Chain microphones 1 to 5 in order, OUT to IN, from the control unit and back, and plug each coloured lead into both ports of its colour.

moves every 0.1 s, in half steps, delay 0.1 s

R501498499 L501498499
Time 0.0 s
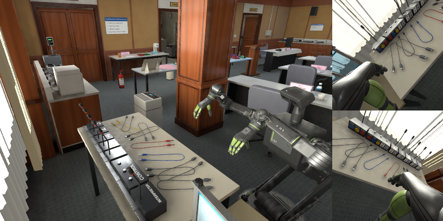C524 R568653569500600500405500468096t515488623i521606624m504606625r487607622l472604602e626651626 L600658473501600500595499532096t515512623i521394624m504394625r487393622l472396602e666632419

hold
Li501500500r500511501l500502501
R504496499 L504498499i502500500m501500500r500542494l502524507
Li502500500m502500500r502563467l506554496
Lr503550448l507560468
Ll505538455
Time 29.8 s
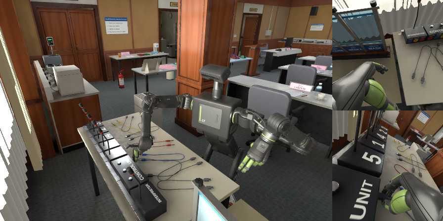C524 R448699502483599498467496594009t514535624i524559626m506559625r490543556l478542551e471617544 L590641428493587549560465572096t515512623i523394624m506394625r490460566l479461560e666634447

hold
hold
hold
Rt503522492i497487496m499491496
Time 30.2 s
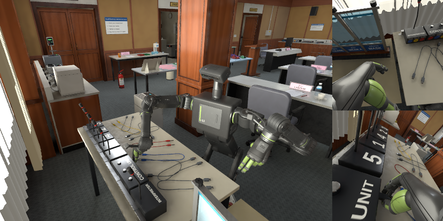C524 R447699502483598498467496594009t514535624i524559626m506559625r490543556l478542551e471617544 L590641428493587549560465571096t515512623i523394624m506394625r490460566l479461560e666634447

R497498500t505532486i496482493m499486493l500500501
R494498497t505534484i496481492m499485492
R492498494i497480492m499484492
R487498490499498501500t506534484
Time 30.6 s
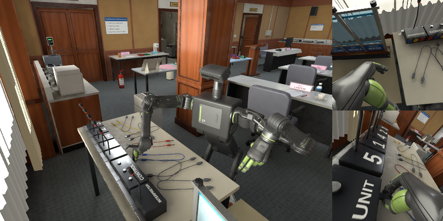C524 R447699502483599498467496594008t513536624i523559626m505559625r490543556l478542551e471617543 L590641428493587549560465572096t515512623i523394624m506394625r490460566l479461560e666634447

R485498487
R483498486
R482498484
R486498486
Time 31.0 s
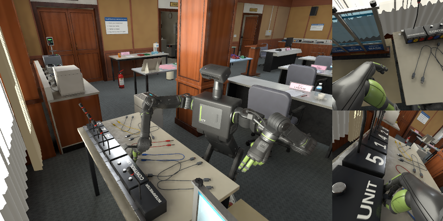C524 R445699501483599498466496594007t511537624i527558626m503559626r490543556l478542551e472618542 L590641428493587549560465572096t515512623i523394624m506394625r490460566l479461560e666634446

hold
hold
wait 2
R497496497e494502508
R503496506e489502520
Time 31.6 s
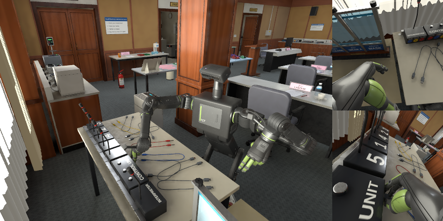C524 R445699500483598498466496594007t511537624i528558626m503560626r490543556l478542551e471619542 L590641428493587549560465572096t515512623i523394624m506394625r490460566l479461560e666634447

R508496509e490500518
R511496509
hold
hold
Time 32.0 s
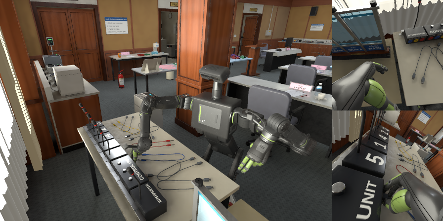C524 R446699501482598497466496594007t513537624i528558626m504559626r490543556l478542551e470619544 L589641427493587549560464571096t515512623i523394624m506394625r490460566l479461560e666634446

hold
Rt506534483m501483491l500500499
Rt506534484
R503498503t504523490i494489495m502490494r500499502l501499501
R499500501t502500498i495505499m503505499r500499504l501499503
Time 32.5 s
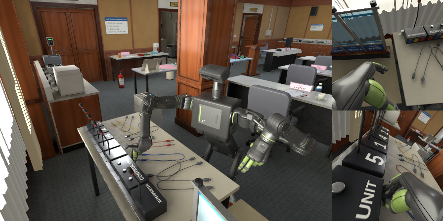C524 R446699501482598497466497594007t513536624i528558626m503559625r490543556l478542551e470619545 L590641428493587549560465571096t515512623i523394624m506394625r490460566l479461560e667634447

R499500501t502483500i498516499m501516500r500498508l501497506
R499494501t502480500i500517499m501518500l501498507
R507474507t501482501i499513500
R521454513500504500500t500493500i499505500m501504500r500500502
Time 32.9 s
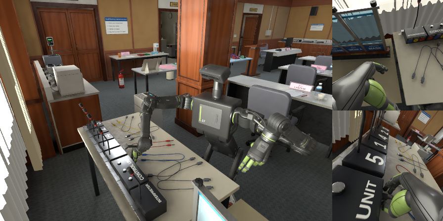C524 R446698501482598497466496594039t515520624i525574625m506575625r490540564l479539558e470618545 L590641428493587549560465572096t515512623i523394624m506394625r490460566l479461560e666634447

R551442517499516499500r500500502
R579444512499528499500t500501500
R588464475497542500500
R582488435497550500500
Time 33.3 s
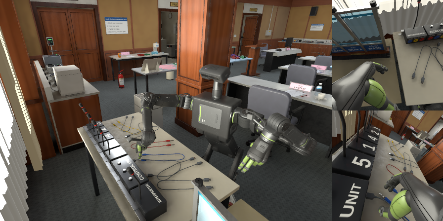C524 R459687503482598499480498598045t515517624i524577625m507576625r490540566l479539559e472613544 L590641428493587549560465571096t515512623i523394624m506394625r490460566l479461560e666634447

R564506414499550499500
R543512410499548499500
R533522420496542499500
R533536434494538500500
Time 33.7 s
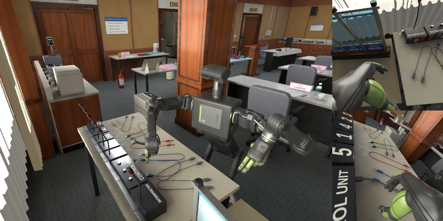C524 R470688487483599504513499599044t515517624i524577625m507576625r490540566l479539559e481620529 L590641427493587549560465572096t515512623i523394624m506394625r490460566l479461560e666634446

R529540452496528501500
R521534470499514501500
R511522486e531538480
R504510496 Le500500500
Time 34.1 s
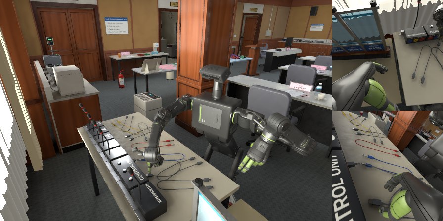C524 R477696475484599505534500594044t515517624i524577625m507576625r490540566l479539559e495632517 L590641428493587549560465572096t515512623i523394624m506394625r490460566l479461560e666634446

R500500503
hold
hold
R494514506499494501500t500505500i500495500m500495500e496516504
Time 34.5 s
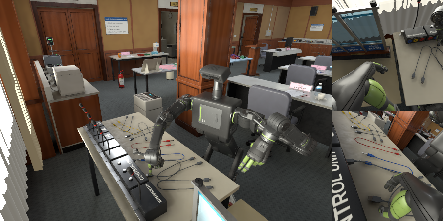C524 R477697474484599505534500594044t515517624i524577625m507576625r490540566l479539559e496634516 L590641428493587549560465571096t515512623i523394624m506394625r490460566l479461560e666634447

R490530507499488501500e496524507
R491538508499490499500t500505500i500495500m500495500e500530503
R497532506499494499500t500504500i500494500m500495500e506528500
R499524504t500504500i500494500m500495500
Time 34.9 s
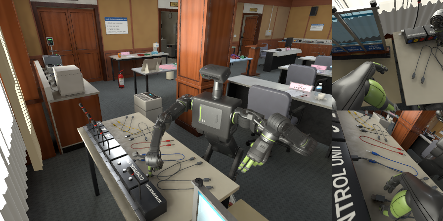C524 R476703475484599504528501596035t515522624i524572625m507571625r490540566l479539559e495639517 L590641428493587549560465572096t515512623i523394624m506394625r490460566l479461560e666634447

R500512503t500504500i500494500m500495500
R500504503t500504500i500494500m500495500
Rt500504500i500494500m500496500
Rt499505500i500494500m500496501
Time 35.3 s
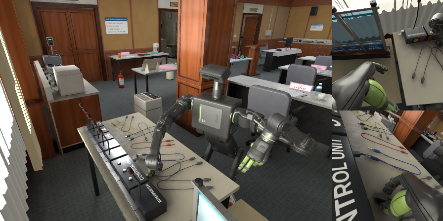C524 R475706475484599503527501596022t516527625i524563626m507565625r490540566l479539559e496641517 L590641428493587549560465571096t515512623i523394624m506394625r490460566l479461560e666634447

Rt499505500i500494500m500496501
Rt500505500i500494500m500496501
Rt500503500i499494500m499495500
Rt500500499i499499499m499495500
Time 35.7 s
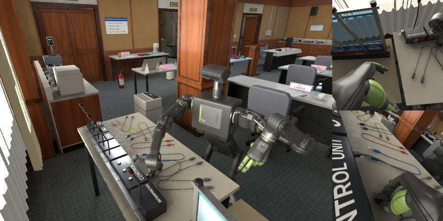C524 R475706475484599504527501596013t515531625i525558626m507561625r490540566l479539559e496641517 L590641428493587549560465572096t515512623i523394624m506394625r490460566l479461560e666634447

Rt500500499m500497500
Rt501510498i499494498m500499499r500500499
Rt502517496i499491498m500497498r500500497l500500498
R500498506t502521494i498489497m499494497
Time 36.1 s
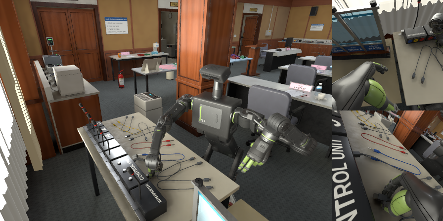C524 R475706475484599503527501596012t515530624i524557626m506558625r490540566l479539559e496641517 L590641428493587549560465572096t515512623i523394624m506394625r490460566l479461560e666634446

R503482520i497489496r500500497l501500497
R501462538500498500500i497488496m500493497r500500497
R495444561500492500500r500500497l501501497e422442560
R491440579500486500500r500500497e427420569 Le500498500
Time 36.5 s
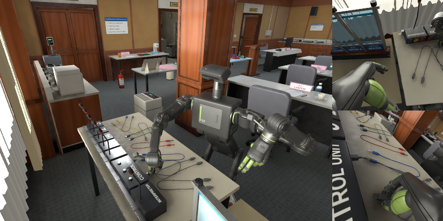C524 R476703478483599503526501596009t514533625i524557626m506558625r490540562l479539556e488637522 L590641427493587549560465571096t515512623i523394624m506394625r490460566l479461560e666634447

R480450593501480499500e440406573
R467464609503478497500t503519494m499492497r500501497l500500498e443424587
R457480613503478497500e446454596
R447492614503476497500e451470602
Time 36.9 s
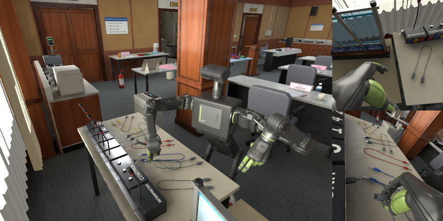C524 R470692500483599501511501599009t514532625i524556627m506557625r490541558l479540553e470618545 L590641428493587549560465571096t515512623i523394624m506394625r490460566l479461560e667633447

R444496614503474497500t503520493i497488495r499501498l500501499
R446498613503476497500
R447498611503476500500
R447498611503476500500r500502499l500501499
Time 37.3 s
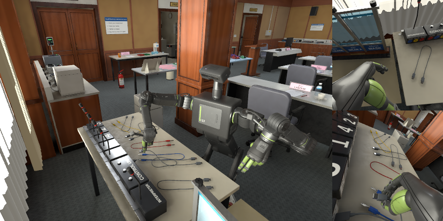C524 R460692521485599499494500600009t514532625i524556626m506557625r490542557l479541552e463615562 L590641428493587549560465571096t515512623i523394624m506394625r490460566l479461560e666633447

R446504607503476497500
R440512601503478497500
R437522584503482500500
R442528560501490501500
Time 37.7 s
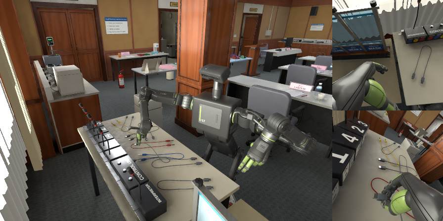C524 R445694547486599498474499597009t514533625i524556626m506557625r490543556l478542551e461617592 L590641428493587549560465572096t515512623i523394624m506394625r490460566l479461560e666633447

R452528536501496501500
R466522520e498526516
R482512510e499524510
R494504506
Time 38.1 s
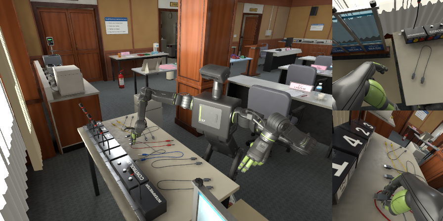C524 R436699553486599498471498596009t514533625i524556626m506557625r490543556l478542551e461620596 L590641428493587549560465572096t515512623i523394624m506394625r490460566l479461560e666633447

hold
hold
hold
hold
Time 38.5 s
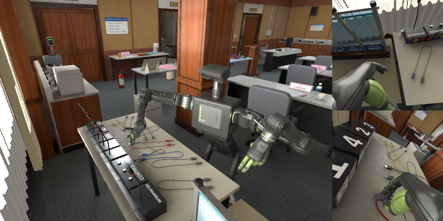C524 R435700554485599498471498596009t514533625i524556626m506557625r490543556l478542551e461622597 L590641428493587549560465572096t515512623i523394624m506394625r490460566l479461560e666633447

R500498500
R501498499
hold
hold
R485496490
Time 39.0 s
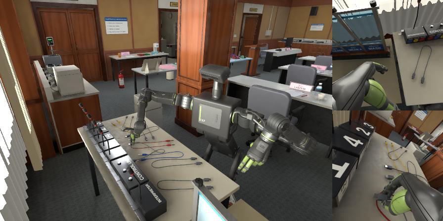C524 R435700553485599498471498596009t514533625i524556626m506557625r490543556l478542551e461621596 L590641428493587549560465572096t515512623i523394624m506394625r490460566l479461560e666633447

R466496477499500501500
R456496467499502501500
R454496467
R458496471
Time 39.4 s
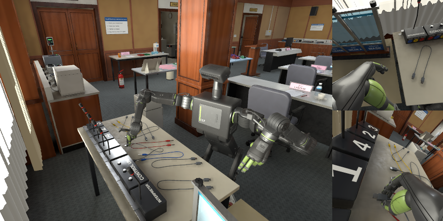C524 R428699548485599498472498596009t514533625i524556626m506557625r490543556l478542551e460621591 L590641428493587549560465572096t515512623i523394624m506394625r490460566l479461560e666633447

R468498479
R480496489
R490496496
R494498497
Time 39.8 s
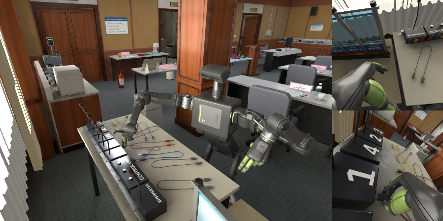C524 R422699544485599498472498596009t514533625i524556626m506557625r490543556l478542551e460622585 L590641428493587549560465572096t515512623i523394624m506394625r490460566l479461560e667633447

R494498497
R494498497
R494498497
hold
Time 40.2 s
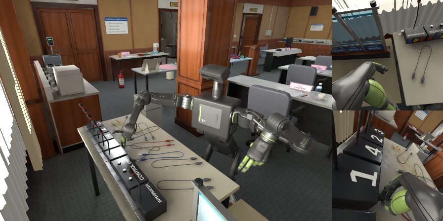C524 R420699543485599498472498596009t514533625i524556626m506557625r490543556l478542551e459622583 L590641428493587549560465572096t515512623i523394624m506394625r490460566l479461560e667633447

hold
R499498499
hold
Rt503523492i497486495m500490495
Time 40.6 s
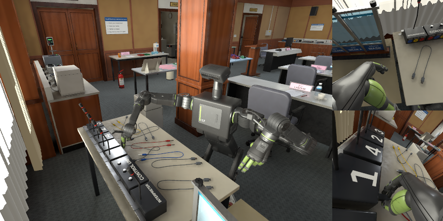C524 R420699543485599498472498596009t514533625i524556626m506557625r490543556l478542551e459622583 L590641428493587549560465572096t515512623i523394624m506394625r490460566l479461560e666633447

Rt505533485i496481492m499486492
R496498496t505535484i495480491m499485492
R492498491
R490496487i491482492m499484492
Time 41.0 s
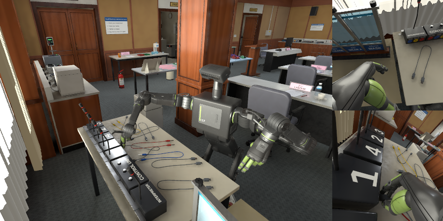C524 R420699543485599498473497596007t513534624i530554626m507557625r490543556l478542551e459622583 L590641428493587549560465572096t515512623i523394624m506394625r490460566l479461560e666633447

R489496480
R487496476
R483494472
R483496472t506534484i489481492m497482491
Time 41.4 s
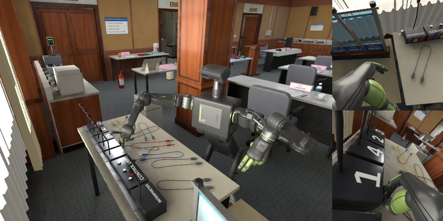C524 R418699541486599500474496596007t513535624i530555626m508559626r490543556l478542551e460623579 L590641428493587549560465572096t515512623i523394624m506394625r490460566l479461560e666633447

R483494472
hold
hold
R494500480
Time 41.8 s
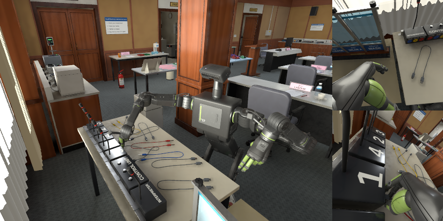C524 R417699541486599500474496596006t509536624i530555626m501559626r490543556l478542551e460623578 L590641429493587548560465572096t515512623i523394624m506394625r490460566l479461560e666633447

R501498493
R508498506
R513498510
R514496509
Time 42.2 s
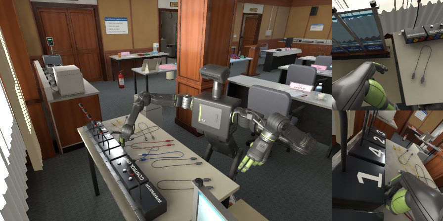C524 R418699541484599498472497596007t511535624i530555626m501559626r490543556l478542551e459623580 L590641428493587549560465572096t515512623i523394624m506394625r490460566l479461560e667633447

R513496507
hold
hold
hold
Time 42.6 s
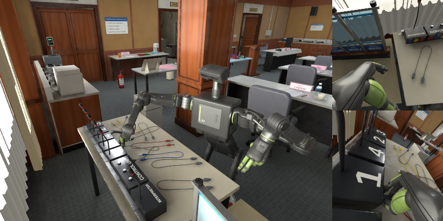C524 R418699541484599497472498596007t512534624i530554626m502557625r490543556l478542551e459622582 L589641428493587549560465572096t515512623i523394624m506394625r490460566l479461560e667633447

R504498501
R501498499t505524490i491489495m504490494r500499502l500499501
R500498500t504502498i495505499m504506499r500498505l501498506
R503494503t503485500i495519499m502517500r500496507l501498505
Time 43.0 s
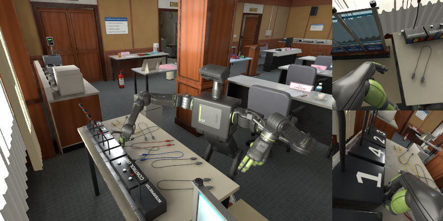C524 R418699541485599498472498596009t512534624i526557626m505559625r490542558l478540553e459623581 L590641428493587549560465572096t515512623i523394624m506394625r490460566l479461560e667633447

R510476507t503482500i498521499m501519500r500498507l500499503
R518456513500504500500t502483500i498517499l500500502e504472521
R528452520500524497500t500493500i499506499m501505500r500501503
R535458524500546494500t500499500r500500502l500500502
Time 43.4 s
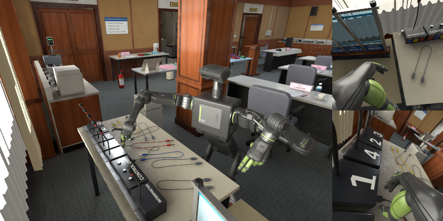C524 R421693543485599498475498597045t515517624i524577625m506577625r490540565l478539557e460620584 L590641428493587549560465571096t515512623i523394624m506394625r490460566l479461560e667633447

R537470523499562493500i500499500l500500502
R534480523499570493500m500499500
R534488523497572491500l501500501
R534490523497570491500
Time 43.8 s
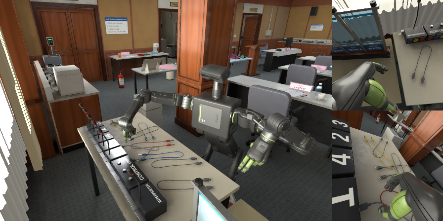C524 R429688548490599503522499598045t515517624i523576625m506577625r490540566l478539559e460619584 L590641428493587549560465572096t515512623i523394624m506394625r490460566l479461560e666633447

R531494523496562493500
R525498520496550496500
R523498517497534497500
R520498514497518497500
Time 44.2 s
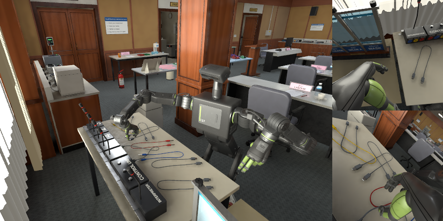C524 R435687553497600503562500578044t515517624i523576625m506576625r490540566l479539559e460622590 L590641428493587549560465572096t515512623i523394624m506394625r490460566l479461560e666633447

R514498509499506499500
hold
hold
hold
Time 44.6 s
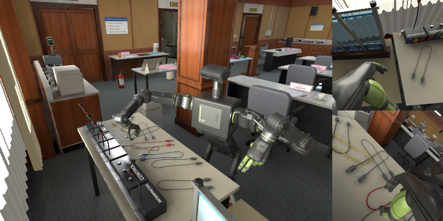C524 R437687553497600502565500576044t515517624i523576625m506576625r490540566l479539559e460622592 L590641428493587549560465572096t515512623i523394624m506394625r490460566l479461560e666633447

B500498499
B499490495
B497479489
B495468483
B494459479
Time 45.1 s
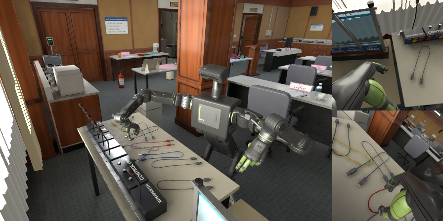C524 R435686558497600503566500576044t515517624i523576625m506576625r490540566l479539559e458622597 L586642430494587549561464570096t515512623i523394624m506394625r490460566l479461560e662633449

B493451475
B492445472
B491441470
B491439469
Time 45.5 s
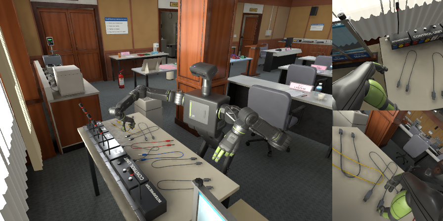C524 R421687586498600502571500570044t515517624i523576625m506576625r490540566l479539559e448622623 L562641447498587549567465566096t515512623i523394624m506394625r490460566l479461560e640633459

B491440468
R501498501 B491441469
B492445472
B493450474
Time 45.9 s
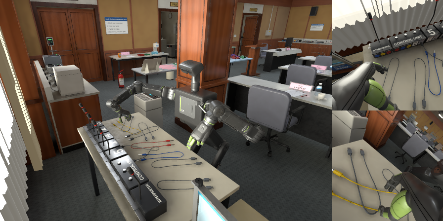C524 R408687622498600502577500563044t515517624i523576625m506576625r490540566l479539559e437622656 L534641471503587549572465559096t515512623i523394624m506394625r490460566l479461560e614633475

B494459478
B495467482
B496476488
B498487494
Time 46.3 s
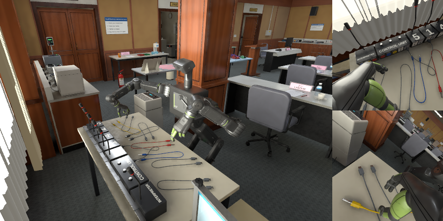C524 R400687651498600502582500557044t515517624i523576625m506576625r490540566l479539559e432622683 L515641490506587549577465554096t515512623i523394624m506394625r490460566l479461560e594633489

hold
hold
hold
hold
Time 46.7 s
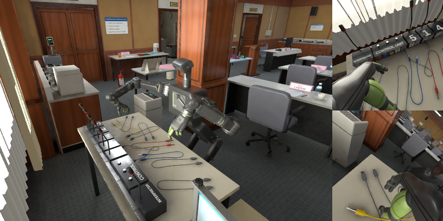C524 R399687652498600503582500557044t515517624i523576625m506576625r490540566l479539559e431622684 L514641491506587549577465553096t515512623i523394624m506394625r490460566l479461560e593633490

hold
hold
hold
hold
